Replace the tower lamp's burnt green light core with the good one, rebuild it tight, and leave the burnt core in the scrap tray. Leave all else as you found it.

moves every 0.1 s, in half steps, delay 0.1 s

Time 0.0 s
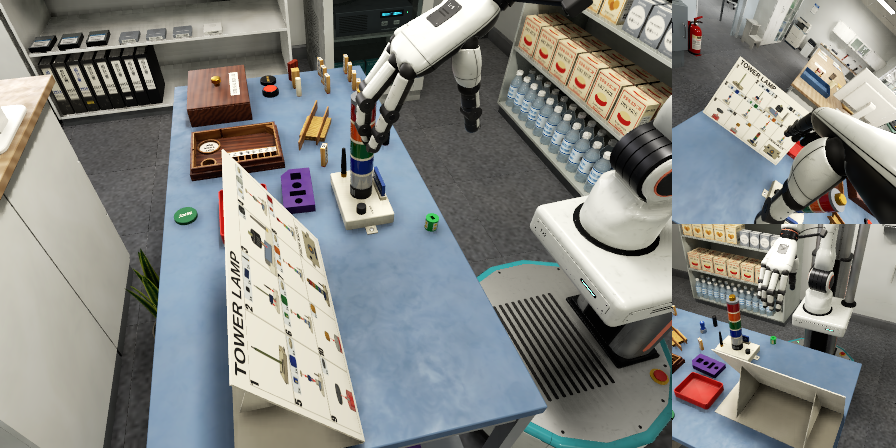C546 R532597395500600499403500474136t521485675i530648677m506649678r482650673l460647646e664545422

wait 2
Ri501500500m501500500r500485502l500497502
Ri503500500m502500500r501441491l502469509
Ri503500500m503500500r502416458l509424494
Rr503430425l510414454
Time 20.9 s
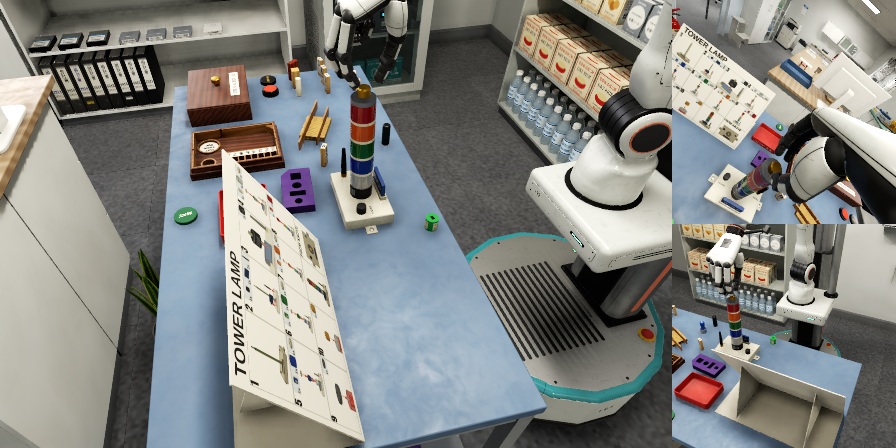C546 R512598442496600498402495481029t521541677i534592678m509592677r486557594l470555585e649544453

R500500500502544501500
R501502498502546501500
R501502498504550501500
R501500498504556501500
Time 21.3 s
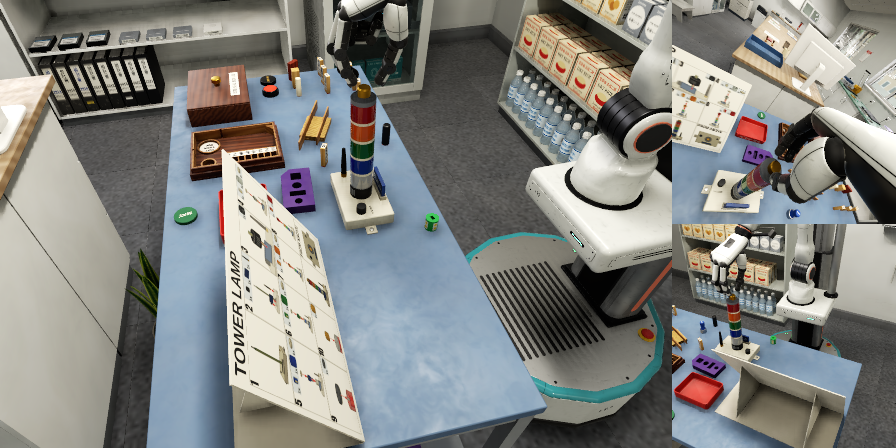C546 R512598442495600500402495520029t521541677i534592678m509592677r486557594l470555585e650544453

R498500499502562501500
R498500499503572499500
R498502499503580499500
R496502499503580499500
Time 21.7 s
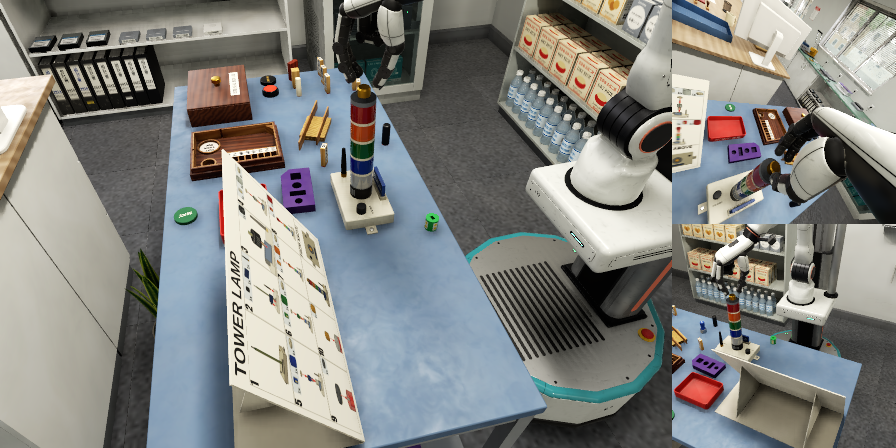C546 R512598442495600502425495565029t521541677i534592678m509592677r486557594l470555585e641545449

R496502499503578497500
R498502499503572497500
R497504501501568496500
R499504502501564496500
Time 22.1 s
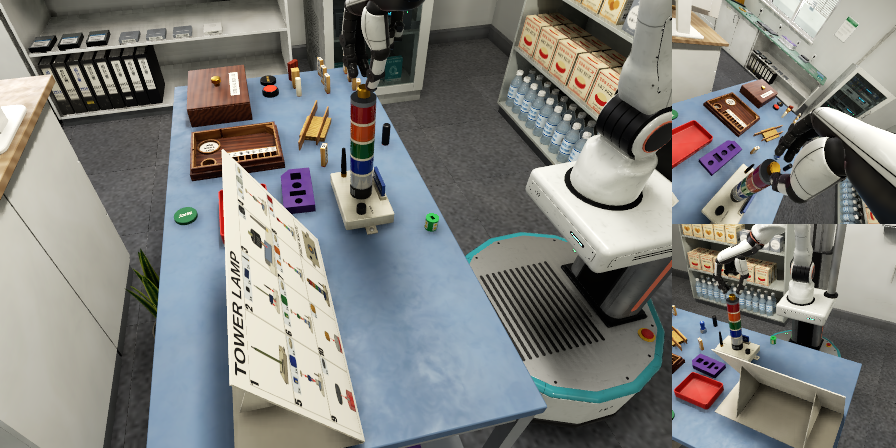C546 R512598442496600504466495594029t521541677i534592678m509592677r486557594l470555585e627549443

R499508502502554494500
R500516500501530496500
R500522500
R503520503
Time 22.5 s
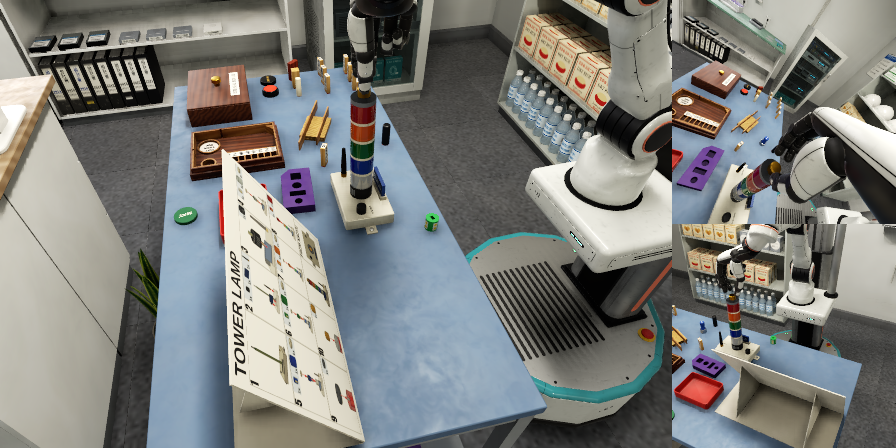C546 R511600441499600505504495600029t521541677i534592678m509592677r486557594l470555585e612557438

R503516503499500497500
hold
hold
Rt500501500
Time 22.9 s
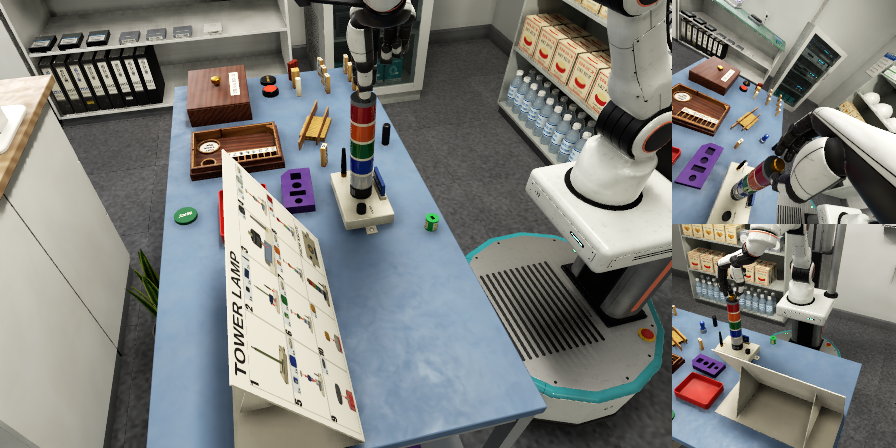C546 R512602442500600505504495600029t521541677i534592678m509592677r486557594l470555585e611557438

Rt500505500i500496500m500496500
R500500500
Rt500505500i500496500m500496500
Rt500505500i500496500m500496500
Ri500495500m500501500
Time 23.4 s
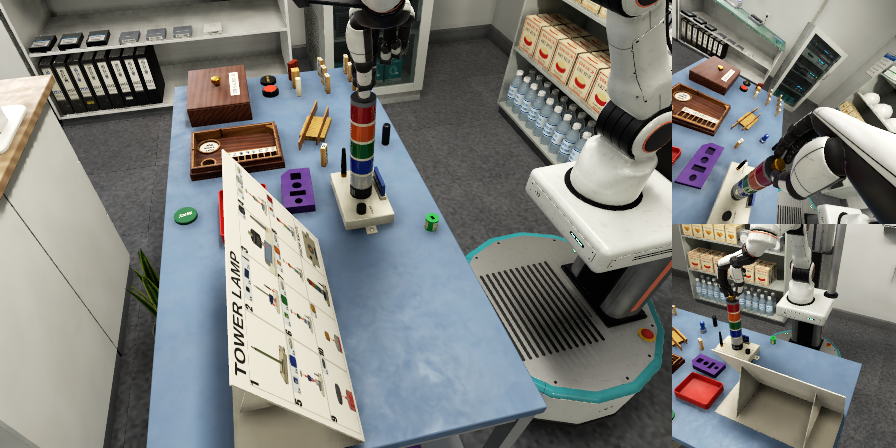C546 R512603441500600505504495600020t521546677i534588678m509588678r486557594l470555585e611557438

Rt500501499i499500500m500500499
Rt501505498i499499499m500498499r500500498l500501498
Rt501507497i499498498m500497499r500500496l501500496
R502498501502492501500t501505499i500497499r500500496l501501496
R504498501502480501500t500505498r500500496l501501496
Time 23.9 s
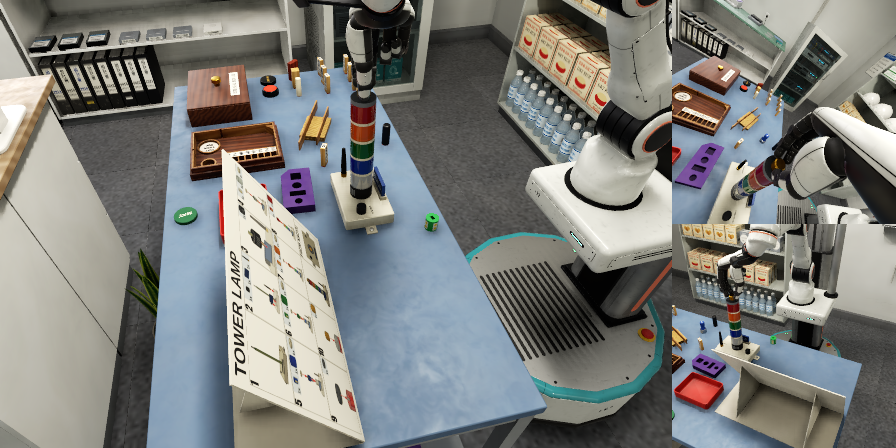C546 R511603441500600505503495600018t521548676i533587678m509587677r486557591l470556582e612557438

R503496503500464500500t500505499r500500496l501501496
R504496501500446500500t500506498i499497499r500501496
R504496501499434502500t500508498i499497499m500498499r500501496l500501497
R504498501497428501500t500509498i499497499m500497499r500501496l500501497
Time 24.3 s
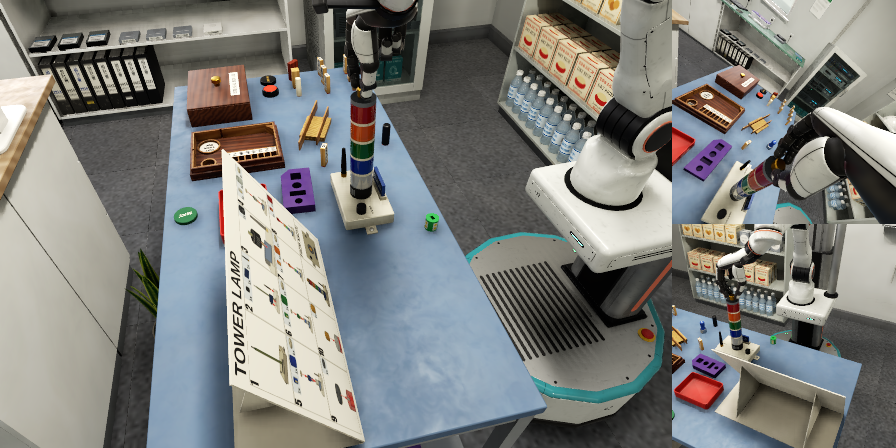C546 R512603442500600506477494597017t522547676i534586678m509586677r486557586l470557578e621552441

R505498504497424501500r499501496l500501497
R505498504499420502500r499501496l500501497
R505498504499420504500
R505498504497422503500r500502498l500501498
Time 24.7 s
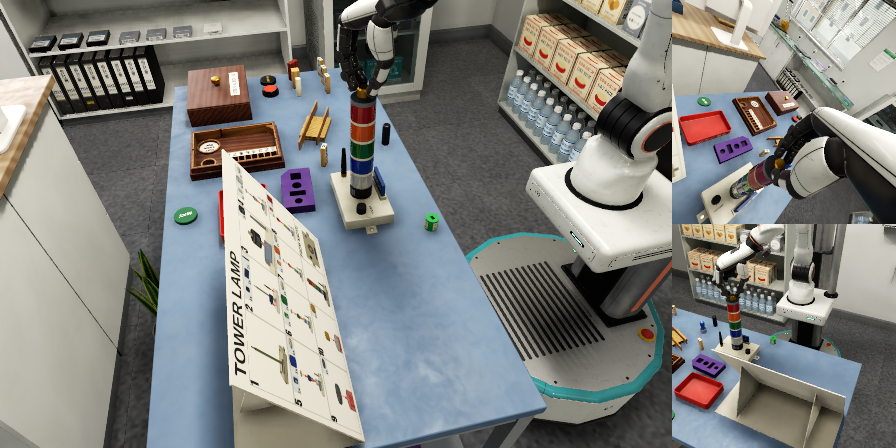C546 R512603442498600505423495564017t522548676i533587678m509586677r486558581l469558574e643545450

R503500503497430503500
R503500503497440503500
R503500503497448501500t499508498i500496499r499502499
R501500503497454501500
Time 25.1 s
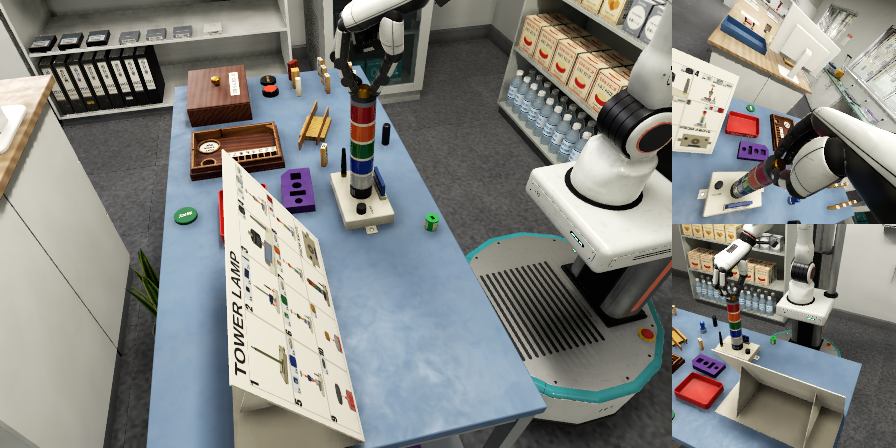C546 R512602442496600502403495523017t522549676i533587678m509586677r486560580l469559572e650544453

R501500503497458501500
R501500503497458501500
R501500503497458501500
R501502503498458499500
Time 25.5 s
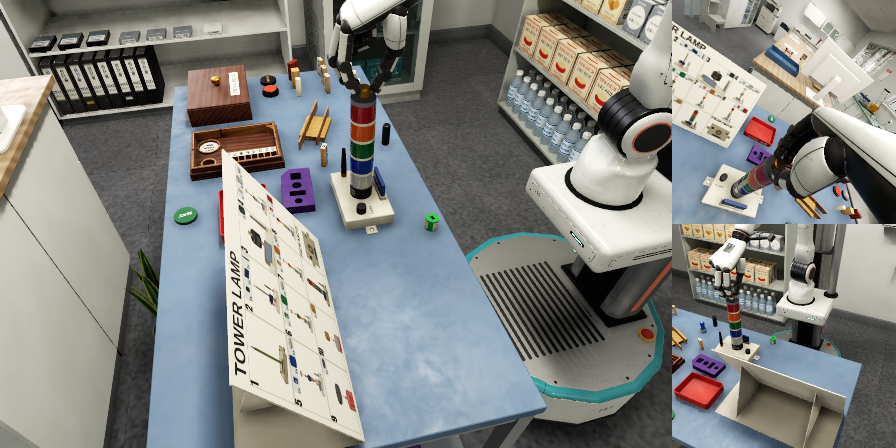C546 R512602442495600501401495489016t521549676i534586677m509587677r485561579l469559572e650544453

R501502503498456499500
R501502503496454499500
R501502503496452499500
R501502503499448497500
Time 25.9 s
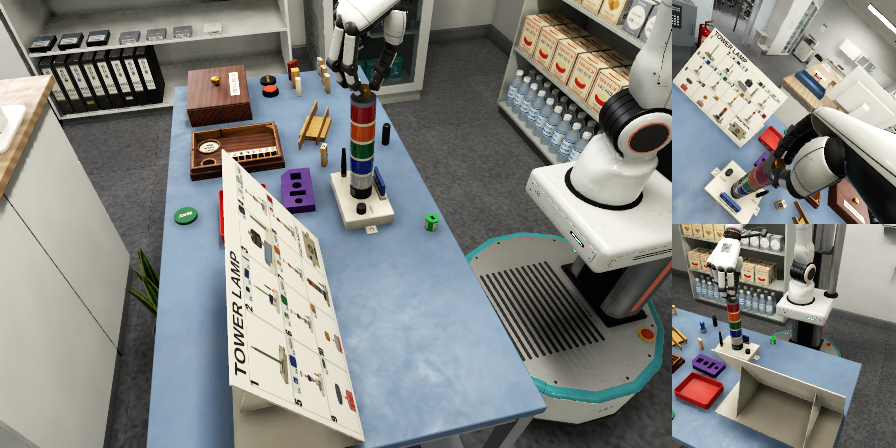C546 R512602442495600498410495456016t521549676i534586677m509587677r485561579l469559572e645544454

R499502502499446497500
R499504502497442497500
R501504503499438497500
R500504500499434496500
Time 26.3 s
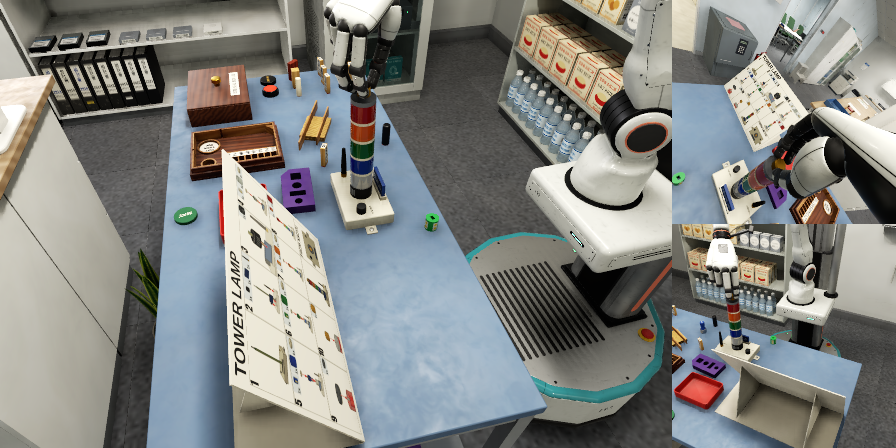C546 R512602443495600496440494420016t521548676i534586677m509586677r485561579l469559572e629548458

R500504500499434496500
R499504502498434495500
R500504500499436496500
R500504500500440494500
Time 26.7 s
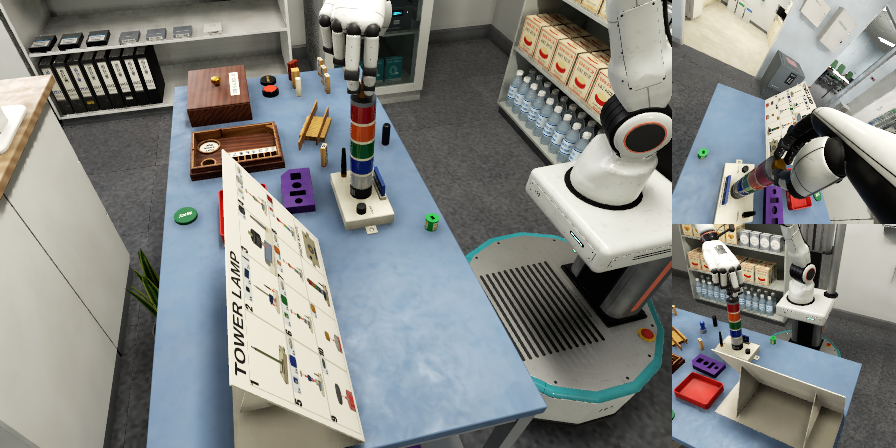C546 R511602443497600495481494402016t521548676i534586677m509586677r485561579l469559572e615554461

R501500498500456494500
R501498498
R504488499
R504480499501500496500
